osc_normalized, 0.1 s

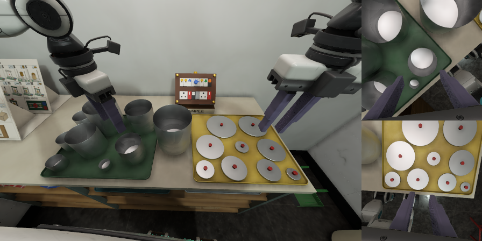R 380 -210 268, 0 0 -100, 0 -100 0, 32. L 391 249 227, 0 -1 -100, -52 -86 1, 79. Base. Head 6 46. Camera 150 8 506, 69 7 -72, 10 -100 0

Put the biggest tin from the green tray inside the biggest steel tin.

[0.000, 0.000, 0.000, 0.000, 0.000, 0.000, 0.50, 0.092, 0.098, -0.016, -0.005, 0.001, 0.082, -0.56, 0.000, 0.000, 0.000, 0.000, 0.000]
